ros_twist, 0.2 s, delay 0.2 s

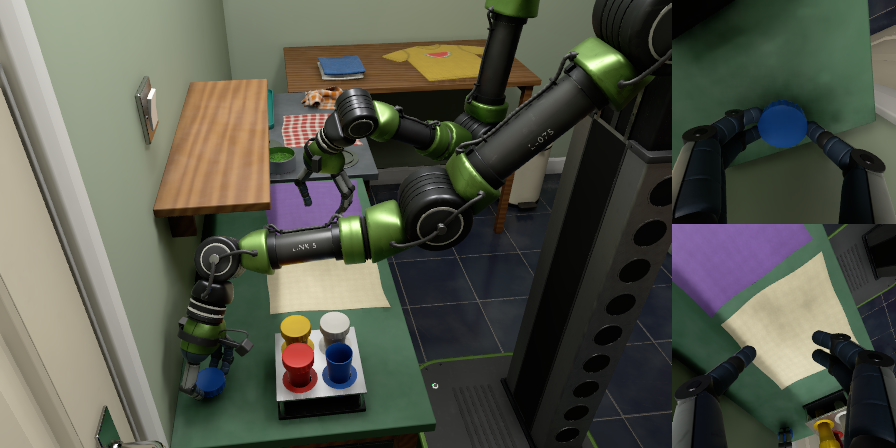R 477 -125 146, 1 2 -100, -87 49 0, 61, tips 0 -40 145, 12 39 146, -12 39 147. L 718 234 33, 6 -3 -100, 48 88 0, 45, tips 0 31 145, 12 -31 147, -12 -31 147. Base. Camera 563 869 800, -9 -81 -58, -99 12 -1

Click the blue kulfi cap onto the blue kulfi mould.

right_twist: {linear: {x: 0.000, y: 0.000, z: 0.000}, angular: {x: 0.00, y: 0.00, z: 0.00}}
right_gripper: {position: 0.062}
right_thumb: {thumb_x: 0.000, thumb_y: 0.000, thumb_z: 0.000}
right_index: {index_x: 0.000, index_y: 0.000, index_z: 0.000}
right_middle: {middle_x: 0.000, middle_y: 0.000, middle_z: 0.000}
left_twist: {linear: {x: -0.133, y: 0.019, z: 0.149}, angular: {x: -0.10, y: -0.09, z: -0.31}}
left_gripper: {position: 0.030}
left_thumb: {thumb_x: 0.000, thumb_y: 0.000, thumb_z: 0.000}
left_index: {index_x: 0.000, index_y: 0.000, index_z: 0.000}
left_middle: {middle_x: 0.000, middle_y: 0.000, middle_z: 0.000}
cmd_vel: {linear: {x: 0.000, y: 0.000}, angular: {z: 0.00}}
